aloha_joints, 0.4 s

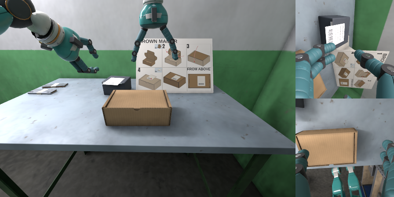R joints 93 29 -55 42 74 -103 134, 614 -155 209, -2 -5 -100, -24 -97 5, 126, tips 0 -75 146, 12 74 146, -12 74 147. L joints 60 30 -32 84 -141 57 20, 683 64 188, 72 -40 -57, 53 -21 82, 34, tips 0 26 145, 12 -25 147, -12 -25 147. Torso joints 483. Base. Camera 197 -22 267, 86 -22 -47, -25 -97 0
[1.042, 0.529, -0.556, 1.461, -2.460, 0.996, 0.356, 0.27, 0.000, 0.026, 0.145, 0.012, -0.025, 0.147, -0.012, -0.025, 0.147, 1.622, 0.504, -0.951, 0.736, 1.285, -1.797, 2.338, 1.00, 0.000, -0.075, 0.146, 0.012, 0.074, 0.146, -0.012, 0.074, 0.147, 0.483, 0.000, 0.000, 0.000]

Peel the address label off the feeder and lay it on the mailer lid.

[0.998, 0.504, -0.582, 1.385, -2.462, 0.890, 0.301, 0.26, 0.000, 0.026, 0.145, 0.012, -0.025, 0.147, -0.012, -0.025, 0.147, 1.622, 0.504, -0.951, 0.736, 1.285, -1.797, 2.338, 1.00, 0.000, -0.075, 0.146, 0.012, 0.074, 0.146, -0.012, 0.074, 0.146, 0.483, 0.000, 0.000, 0.000]
